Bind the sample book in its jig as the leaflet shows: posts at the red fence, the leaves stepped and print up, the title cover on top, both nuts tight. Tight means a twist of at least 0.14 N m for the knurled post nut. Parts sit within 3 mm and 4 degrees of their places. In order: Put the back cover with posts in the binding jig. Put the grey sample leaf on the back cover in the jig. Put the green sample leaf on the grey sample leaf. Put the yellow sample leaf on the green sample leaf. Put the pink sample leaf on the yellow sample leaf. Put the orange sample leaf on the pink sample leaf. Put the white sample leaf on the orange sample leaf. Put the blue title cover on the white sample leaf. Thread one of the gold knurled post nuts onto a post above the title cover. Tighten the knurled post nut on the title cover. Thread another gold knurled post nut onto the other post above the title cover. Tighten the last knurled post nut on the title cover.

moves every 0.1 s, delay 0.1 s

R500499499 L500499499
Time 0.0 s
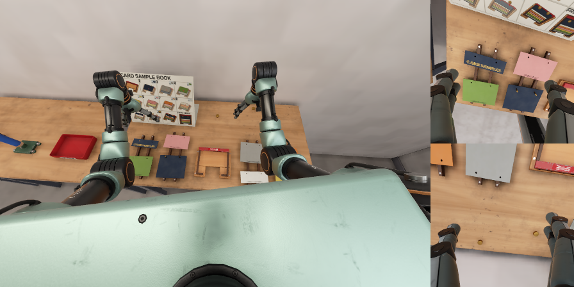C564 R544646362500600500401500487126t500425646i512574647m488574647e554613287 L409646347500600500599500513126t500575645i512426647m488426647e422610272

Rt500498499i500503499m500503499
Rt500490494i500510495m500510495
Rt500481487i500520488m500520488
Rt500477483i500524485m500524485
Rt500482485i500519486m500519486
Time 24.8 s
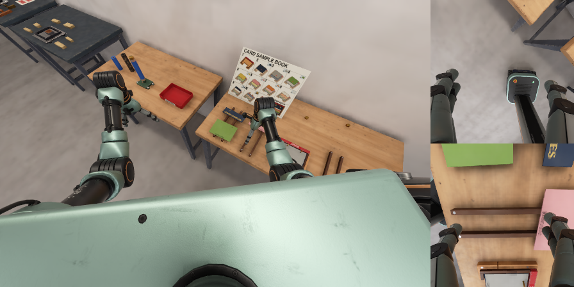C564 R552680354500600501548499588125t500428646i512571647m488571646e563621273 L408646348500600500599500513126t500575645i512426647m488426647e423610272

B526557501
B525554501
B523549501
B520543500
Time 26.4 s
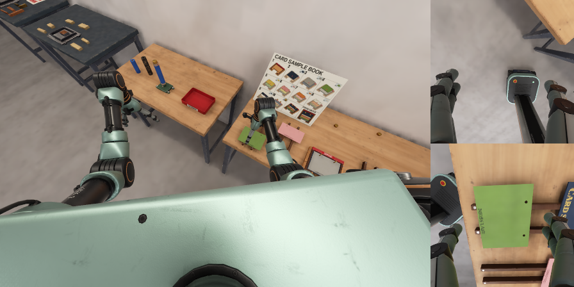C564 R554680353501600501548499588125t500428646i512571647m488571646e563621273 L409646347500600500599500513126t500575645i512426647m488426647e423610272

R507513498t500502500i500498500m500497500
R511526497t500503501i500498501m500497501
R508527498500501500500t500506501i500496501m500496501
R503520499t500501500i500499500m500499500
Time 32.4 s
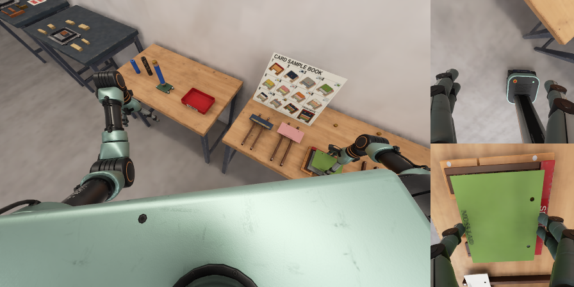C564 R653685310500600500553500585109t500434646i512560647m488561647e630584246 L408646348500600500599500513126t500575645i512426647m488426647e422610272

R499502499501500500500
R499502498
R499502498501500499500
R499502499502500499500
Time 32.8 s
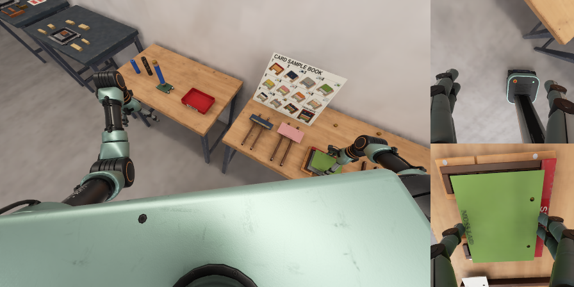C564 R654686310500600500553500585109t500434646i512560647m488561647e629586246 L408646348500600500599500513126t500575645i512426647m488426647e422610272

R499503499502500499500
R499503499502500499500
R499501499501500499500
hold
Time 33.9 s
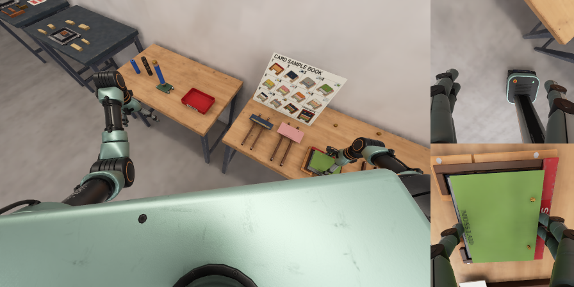C564 R654688310502600503553497585113t500432645i512562647m488562647e629587245 L408646348500600500599500513126t500575645i512426647m488426647e422610272

Ri500506500m500506500
Rt500499500i500505500
hold
hold
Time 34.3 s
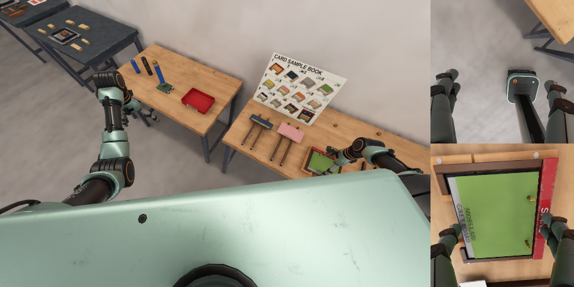C564 R654688310502600503553497585123t500429645i512569646m488569647e629587245 L408646348500600500599500513126t500575645i512426647m488426647e422610272

hold
R499497499
R499495499
R500488498500498500500
R501481497500494500500t500505500i500495500m500496500
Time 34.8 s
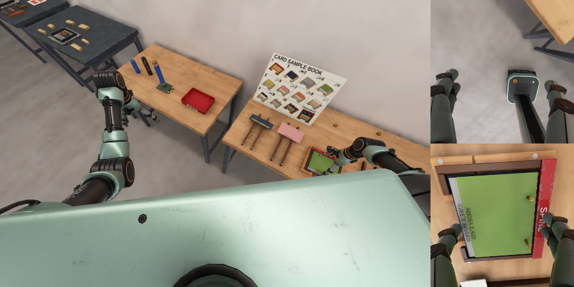C564 R653687310502600503553497585123t500429645i512569646m488569647e629586245 L408646348500600500599500513126t500575645i512426647m488426647e422610272

R509480491499491500500t500505502i500497501m500498501
R517482485499489501500t500508502i500495501m500495501
R523489481499489501500t500500501i500499500m500499500
R525497480499490500500t500502500i500497500m500497500
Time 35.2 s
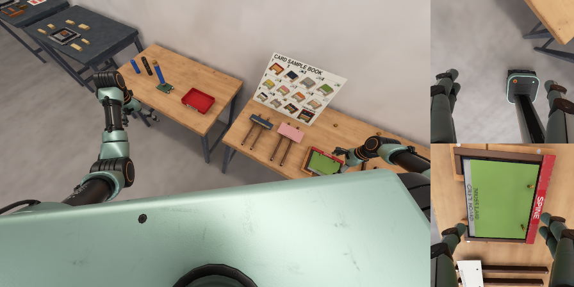C564 R659679306501600502539498592112t500435647i512565647m488565647e635575245 L408646348500600500599500513126t500575645i512426647m488426647e422610272

R518500484499492500500t500505501i500495501m500495501
R511499490499495500500t500499499i500501500m500501500
R505498494500498500500t500502500i500498500m500498500
Rt500497499i500503499m500502499
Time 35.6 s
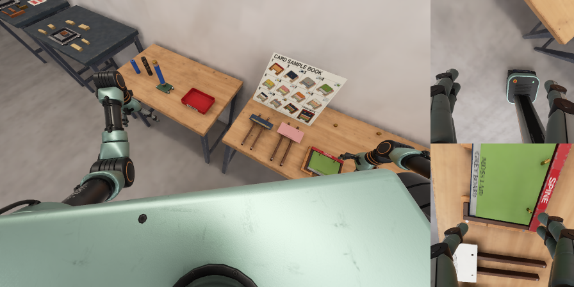C564 R666680301500600501530499595108t500437647i512562648m488562648e635572245 L408646348500600500599500513126t500575645i512426647m488426647e421610273

Rt500498499i500502499
hold
hold
B498493495
B495481487
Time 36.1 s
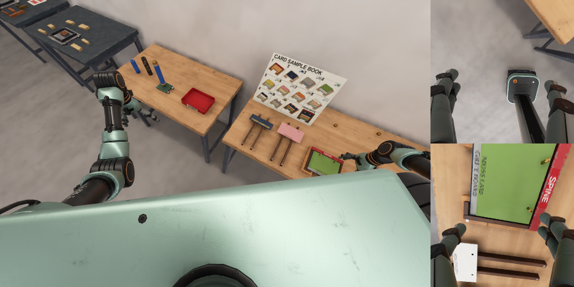C564 R667680301500600501530499595112t500435646i512564647m488564647e636572245 L408646348500600500599500513126t500575645i512426647m488426647e422610272

B491467478
B488456470
B485448465
B484444462
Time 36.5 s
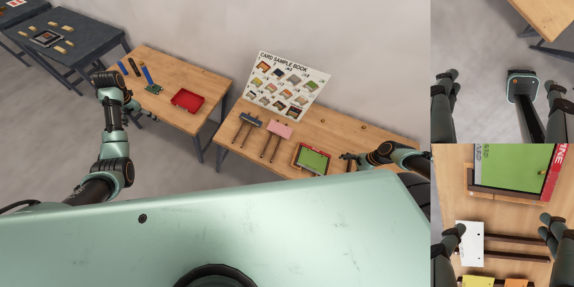C564 R668678300501600501530499595113t500434646i512564647m488564647e639572244 L410646347501600500599499513126t500575645i512426647m488426647e425610272

B483441460
B484445461
B485450465
B488459471
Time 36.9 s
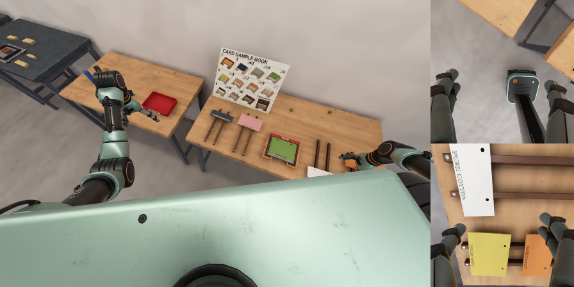C564 R666680300500600501530499595113t500434646i512564647m488564647e635572245 L408646347500600500599500513126t500575645i512426647m488426647e421610272

B492471479
R495496499 B495483488
hold
hold
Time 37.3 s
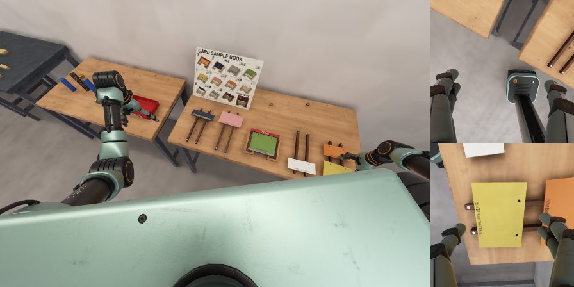C564 R665681301500600501530499595113t500434646i512564647m488564647e633571246 L407645348499600500599501513126t500575645i512426647m488426647e418610273

hold
hold
hold
hold
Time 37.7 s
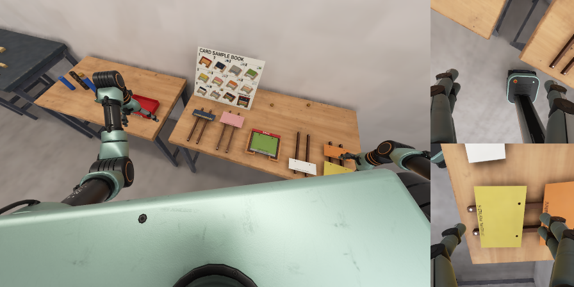C564 R667679301501600501530499595113t500434646i512564647m488564647e637572245 L409646348500600500599500513126t500575645i512426647m488426647e423610272

hold
hold
hold
hold
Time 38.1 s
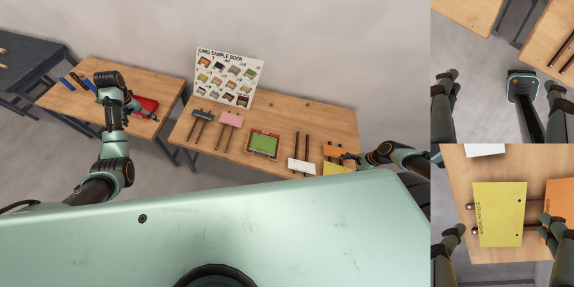C564 R666680301500600501530499595113t500434646i512564647m488564647e635572245 L408646348500600500599500513126t500575645i512426647m488426647e421610273

R504512495500502500500t500503500i500499500m500499500
R509526492500503500500t500506501i500496501m500497501
R505527494500503500500t500502500i500499500m500499500
R501522497500502500500t500504501i500497501m500497501
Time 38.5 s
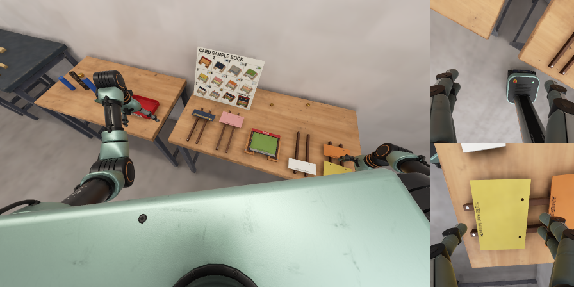C564 R669685299500600501533499595109t500437646i512563647m488563647e633580244 L408646348500600500599500513126t500575645i512426647m488426647e422610273

R498514499 L499500499
R497506500t500503500i500497500
R498501499t500497499i500501499m500501499
Rt500499500i500500499m500500499
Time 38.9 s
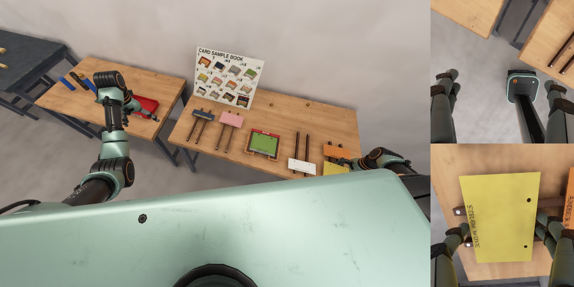C564 R669692299500600501534499594103t500440647i512561647m488561648e628589247 L408646348500600500599500513126t500575645i512426647m488426647e422610272

Rt500497499i500502499m500501499
Rt500503500i500497500m500498500
Rt500505500i500495500m500491500
Rt500505500i500495500
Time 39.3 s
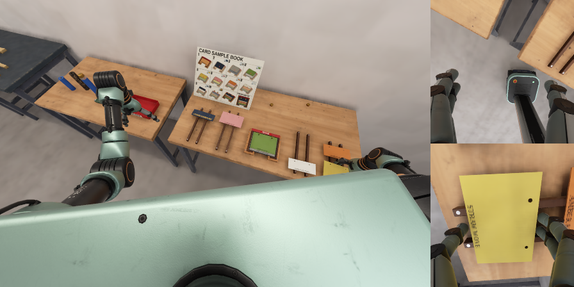C564 R669693299500600501534499594105t500439646i512561646m488561647e628589247 L408646348500600500599500513126t500575645i512426647m488426647e422610273

Ri500495500m500496500
Rt500498500i500495500m500503500
Rt500502500i500498500m500498500
R500498499t500505501i500497501m500496500
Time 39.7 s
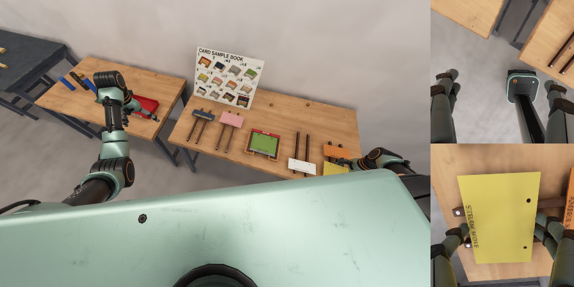C564 R669693299500600501534499594099t500440646i512556646m488557647e628589247 L409646348500600500599500513126t500575645i512426647m488426647e422610272

R500493499t500506501m500495500
R499485499t500507501i500495501m500495501
R495476501m500495500
R487471504
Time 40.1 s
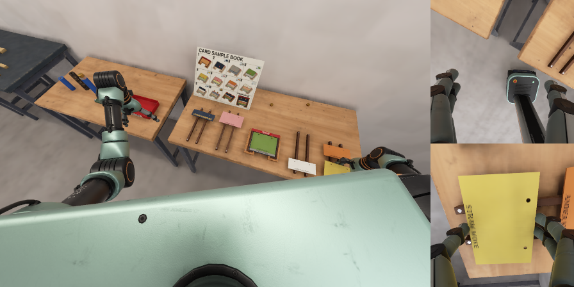C564 R669690299500600501534499594097t500441646i512556647m488556647e629586245 L408646348500600500599500513126t500575645i512426647m488426647e422610272

R471478510t500506500
R456490516
R450496520500499500500
R448498521
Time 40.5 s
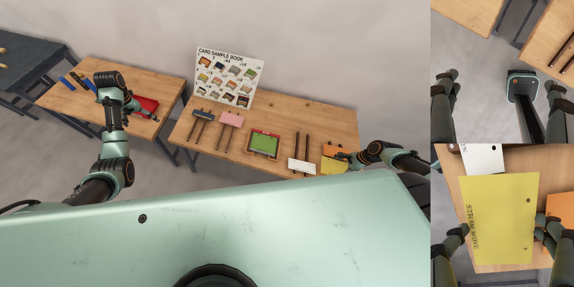C564 R657682304500600501534499594097t500441645i512556647m488555646e635574244 L408646348500600500599500513126t500575645i512426647m488426647e422610273

R449500520
R450500519500499501500
R450499520
R449499520
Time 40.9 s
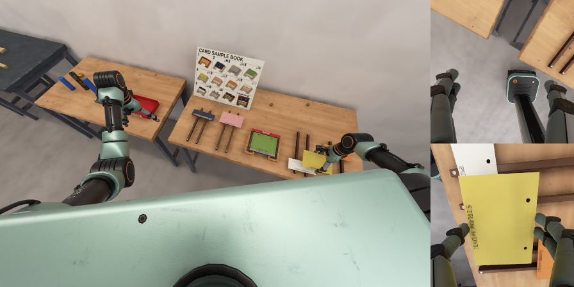C564 R635682312500600500533499595097t500441645i512556647m488555646e631583243 L409646348500600500599500513126t500575645i512426647m488426647e422610272

R448500521
R450500520500499500500
R450500520
R450500520500499500500
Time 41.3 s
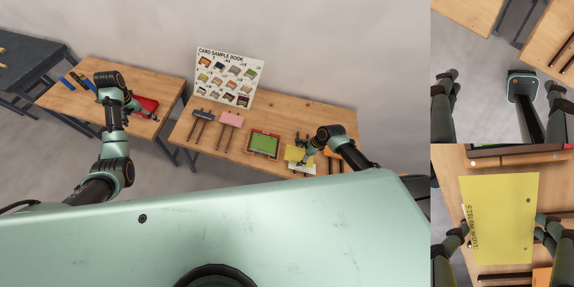C564 R613682322500600500532500595097t500441645i512556647m488555646e619601245 L409646348500600500599500513126t500575645i512426647m488426647e422610272

R448500520
R449500520
R450500520500499500500
R451500519
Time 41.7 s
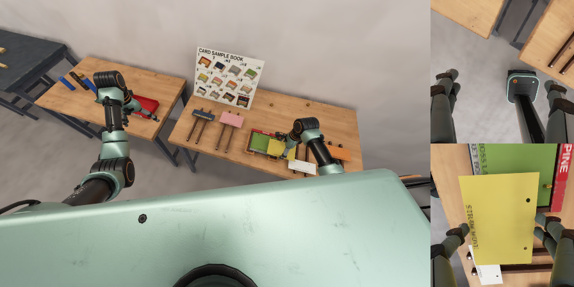C564 R591683331500600500531500595097t500441645i512556647m488555646e599616251 L409646348500600500599500513126t500575645i512426647m488426647e422610272

R460499516
R470499512
R481500506
R489499503
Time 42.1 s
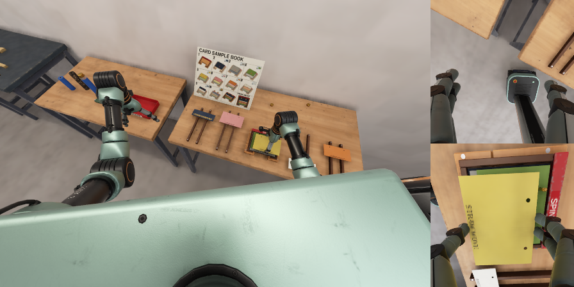C564 R573683338500600500530500595097t500441645i512556647m488555646e582622258 L409646347500600500599500513126t500575645i512426647m488426647e423610272

R496499501
hold
R500499499
hold
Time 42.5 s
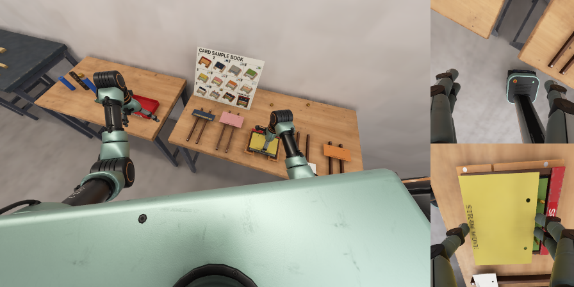C564 R570683339500600500530500595097t500441645i512556647m488555646e579623259 L409646347500600500599500513126t500575645i512426647m488426647e422610272

hold
hold
R501500499
R502500499
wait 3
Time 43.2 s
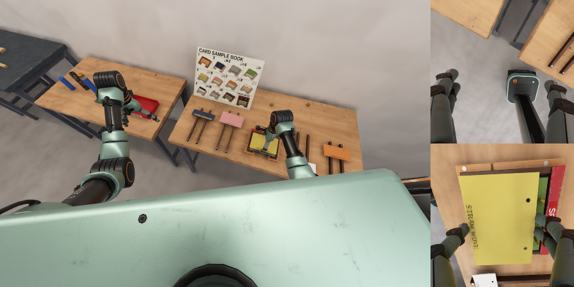C564 R570683339500600500530500595097t500441645i512556647m488555646e579623259 L409646347500600500599500513126t500575645i512426647m488426647e422610272

R503499504500499500500t500509501i500494500m500492501
R507500509t500510501i500493500
R507501510500499500500t500511501i500492500m500491501
R505502508
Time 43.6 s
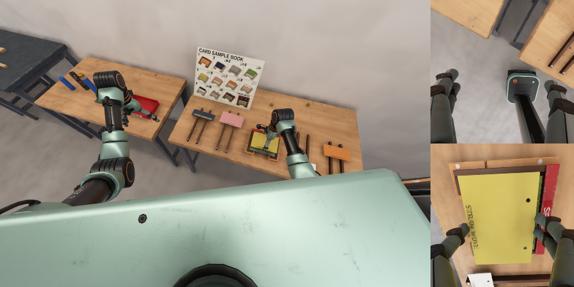C564 R572684342500600500529500596097t500441645i512555646m488555646e580622262 L409646348500600500599500513126t500575645i512426647m488426647e422610272

R504501506
R503500504
R501500502
R500501501
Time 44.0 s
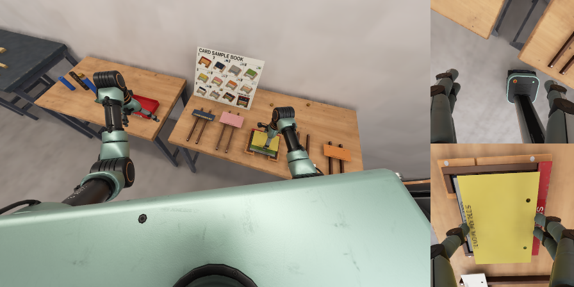C564 R574684345500600500529500596096t500441645i512555646m488555647e580621265 L409646347500600500599500513126t500575645i512426647m488426647e422610272

R500503500
R500504499
R500504498501500499500
R500503498
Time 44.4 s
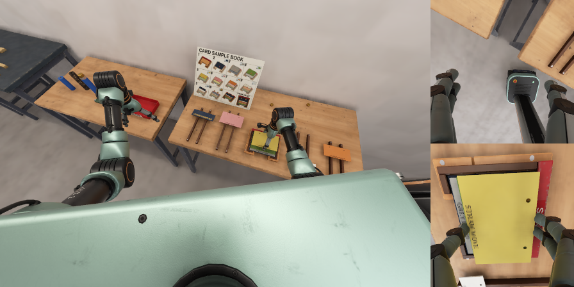C564 R574686345500600500529500596096t500441645i512555646m488555647e579621265 L409646347500600500599500513126t500575645i512426647m488426647e422610272

R500502499
R500502499
R500501499501500500500
hold
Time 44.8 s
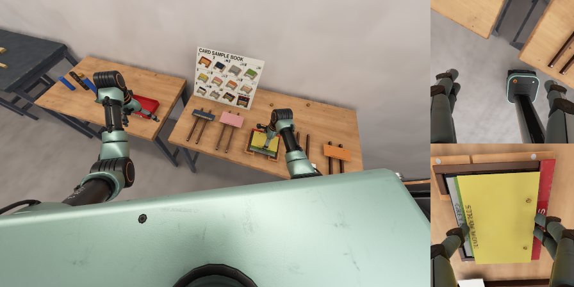C564 R574688345501600501529499596096t500441645i512555646m488555647e579621265 L409646347500600500599500513126t500575645i512426647m488426647e422610272

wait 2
Rt500506501i500496501m500496501
Rt500499500i500500501m500500501
Rt500498500i500501500m500501500
Rt500497500i500502500m500502500
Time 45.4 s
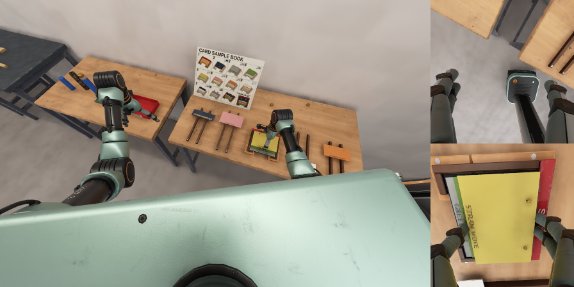C564 R574688345501600501529498596099t500440645i512556647m488556647e579621265 L409646347500600500599500513126t500575645i512426647m488426647e422610272

Rt500497500i500504500m500504500
Rt500495500i500507500m500507500
Rt500497500
Rt500499500
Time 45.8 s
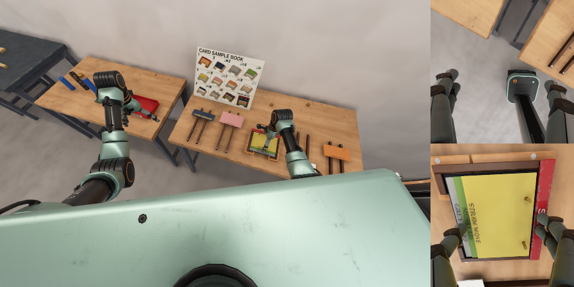C564 R574688345501600501529498596109t500435645i512561647m488561647e579621265 L409646347500600500599500513126t500575645i512426647m488426647e422610272

Ri500501500
hold
R500498499
R500497499
R500492499
R500485499500501500500
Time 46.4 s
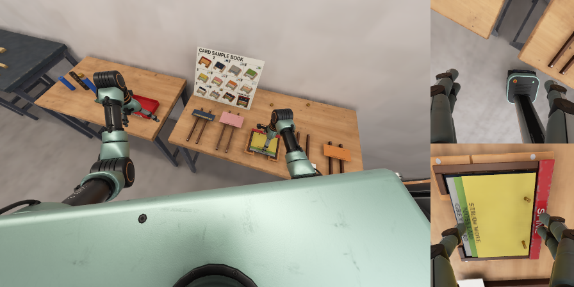C564 R574687345501600501529498596111t500435645i512563647m488563647e579621265 L409646347500600500599500513126t500575645i512426647m488426647e422610272

R496481504500503500500t500505501i500495500m500496500
R489481514500505500500
R484485522499505500500t500504500m500496500
R482493526499505500500t500502500m500499500
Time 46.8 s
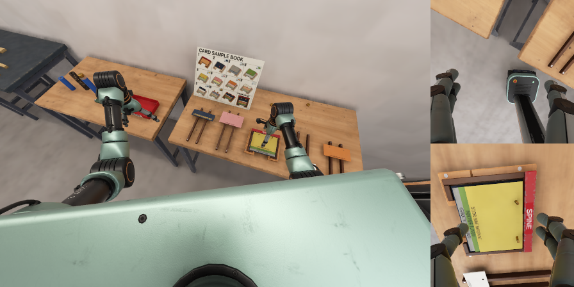C564 R571680350501600501534498594103t500439646i512559647m488560647e577621268 L409646348500600500599500513126t500575645i512426647m488426647e422610273

R481499526500504500500t500500499m500499500
R481500525500504500500t500500501i500498500m500498500
R481500526501504500500t500504501i500494501m500495501
R481500526501504500500t500502500i500499500m500499500
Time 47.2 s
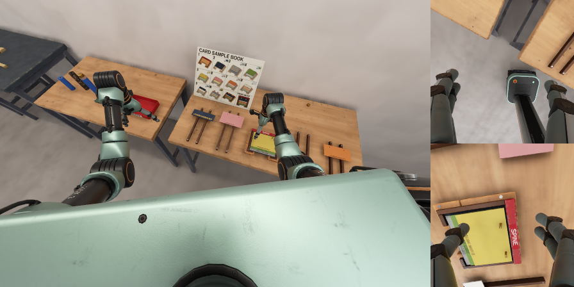C564 R563679361501600500540500592101t500440646i512558647m488558647e569617279 L409646347500600500599500513126t500575645i512426647m488426647e422610272

R484500522500504500500t500500499i500502499
R490499515500503500500t500498499i500503499m500502499
R494499507
hold
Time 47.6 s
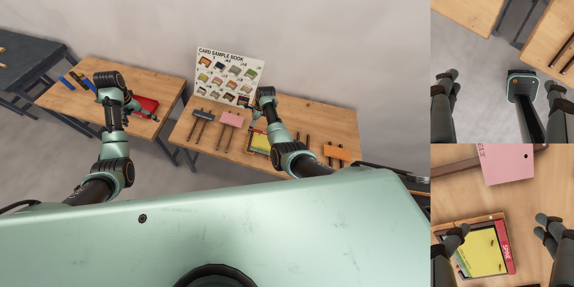C564 R557680369501600500545500589100t500441646i512558646m488558647e562611290 L409646347500600500599500513126t500575645i512426647m488426647e422610272

hold
hold
hold
B504502504
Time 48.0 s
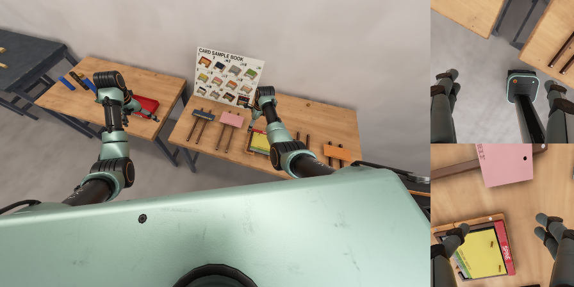C564 R556680370501600500545499590100t500441645i512558646m488558646e561611290 L409646347500600500599500513126t500575645i512426647m488426647e422610272

B513509517
B525518531
B531523538
B529522535
